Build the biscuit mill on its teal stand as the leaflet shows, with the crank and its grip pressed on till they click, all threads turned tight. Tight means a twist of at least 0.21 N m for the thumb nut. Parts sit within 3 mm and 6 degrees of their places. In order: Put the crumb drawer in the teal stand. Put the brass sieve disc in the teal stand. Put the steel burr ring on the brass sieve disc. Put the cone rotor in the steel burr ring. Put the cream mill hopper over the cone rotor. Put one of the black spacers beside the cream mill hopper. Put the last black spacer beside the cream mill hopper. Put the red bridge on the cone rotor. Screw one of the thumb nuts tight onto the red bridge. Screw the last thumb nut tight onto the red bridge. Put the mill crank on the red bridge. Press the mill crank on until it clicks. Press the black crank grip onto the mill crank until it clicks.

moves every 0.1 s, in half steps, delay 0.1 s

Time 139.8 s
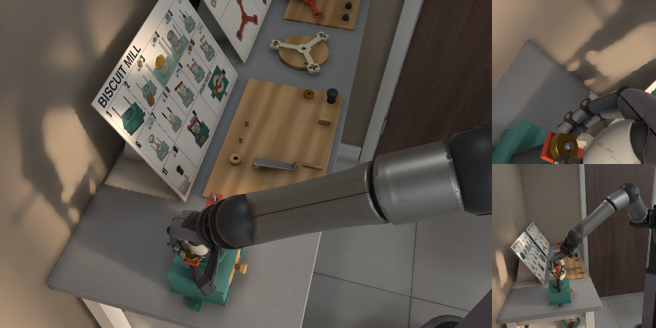C552 R476680345500600500418500557017t507524604i522550605m510556605r491535548e559596325

Rt515535482i495484493m494479489r500501499
R504496501500512500500
R504496501500532500500
R506496502500552500500t515536481m494478489r500501499
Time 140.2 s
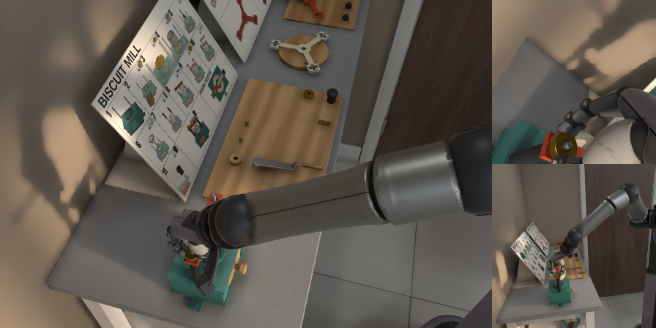C552 R475680345500600500421500561017t508523604i520551605m510555605r491536548e559597323

R506496502500564500500
R506496502500562500500
R508496503502550501500t514536481m499479490
R509496501502540501500
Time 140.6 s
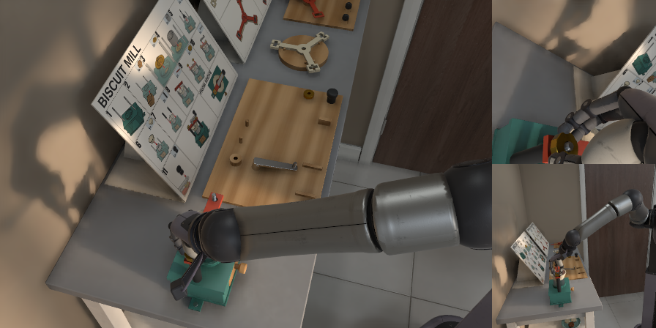C552 R475680345500600499442501582018t511523604i519551605m503556605r491537547e558604318

R504496501500494500500
Ri497481492m503483492
hold
hold
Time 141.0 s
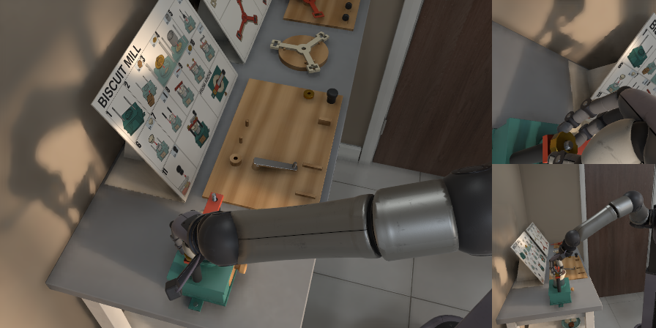C552 R475680345500600499440501580017t513524604i521552605m501554605r491537547e558604318

Rt510535482
Rt507527488i497486494m503486493
Rt503510497i499495498m501496498
Rt500499500i500501500m500501500
R501496498t500498500i499502500m499502500
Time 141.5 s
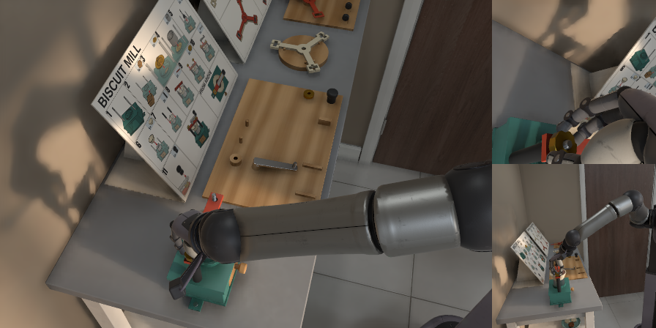C552 R476680346500600499440501580018t513523604i522552605m502554605r491537547e558604319

Rt501497500i499504500m499503500
Rt501497500i500504500m499504500
Rt501490500i500513500m501512500r500499504
Rt500492500i499510500m503509500r500497505
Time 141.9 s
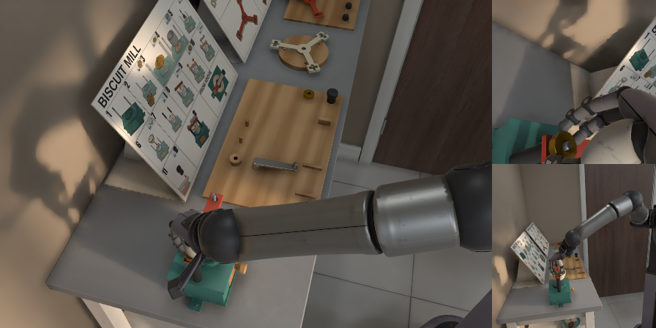C552 R475680345500600499440501580026t513519604i521557605m500558605r491537547e558604319

Rt499495500m504505500r500498505
Rr500499505
hold
Rm501500500r500500503
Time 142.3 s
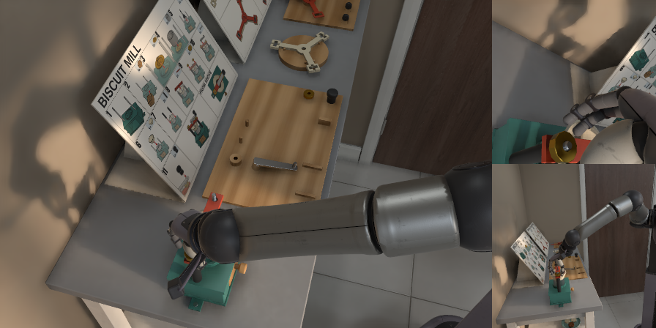C552 R475680345500600499440501580040t513513604i520566605m504565605r491534553e558604318

hold
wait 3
R503492499
hold
R503492499
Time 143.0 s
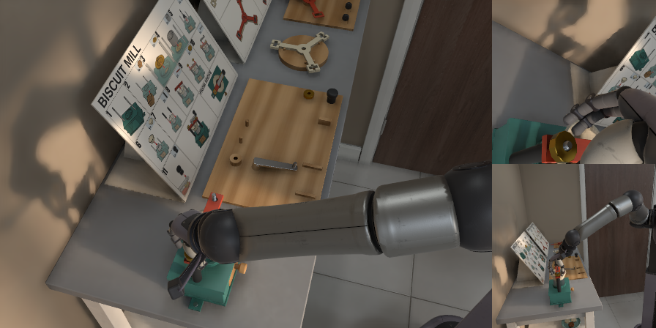C552 R475680345500600499440501580040t512513604i520566605m505565605r491534555e558603319

hold
hold
hold
R503476499t500496500i500504500m500504500
R505458506501502503500
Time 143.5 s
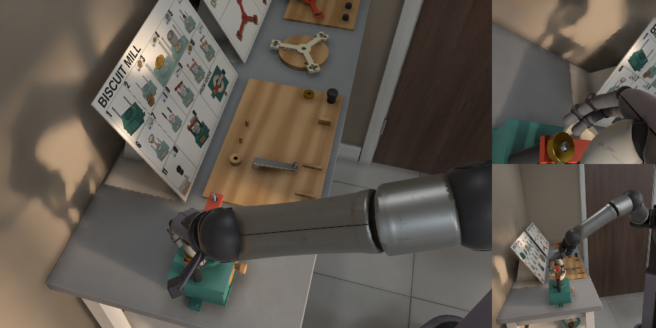C552 R475679345500600499440501580041t512512604i520566605m505566605r491534555e558603319

R519448535503504507500
R534454570505506513500
R549470602506508519500
R556486622507510522500
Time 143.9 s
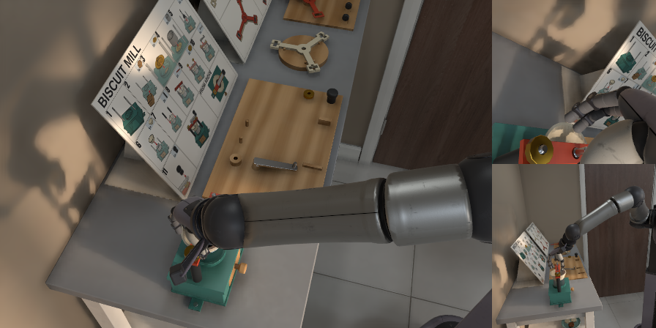C552 R478672351496600501442497581048t512509604i520569605m505569605r491534555e562597319

R560500632510512521500
R562510635510512521500
R563516634509512518500
R563518634509512518500
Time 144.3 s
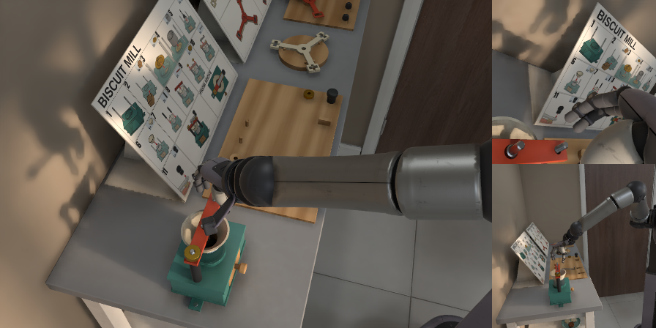C552 R486673372485599505447487584048t512509604i520570605m505569605r491534555e563594321

R564522632509512516500
R566524633508512513500
R567528632508512510500
R567530632504512508500
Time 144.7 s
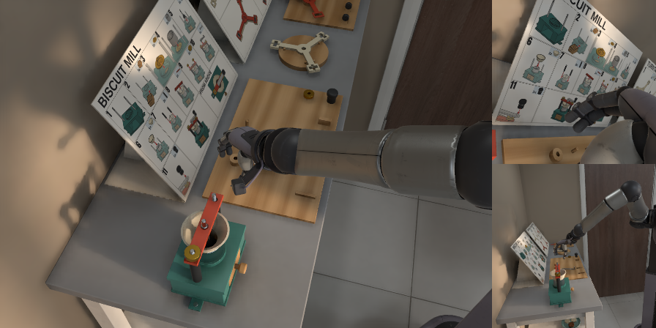C552 R495676392477597510454480586048t512509604i520570605m505569605r491534555e558594327

R565532631504512505500
R566534629502512504500
R567534627502512501500
R567536627499510497500
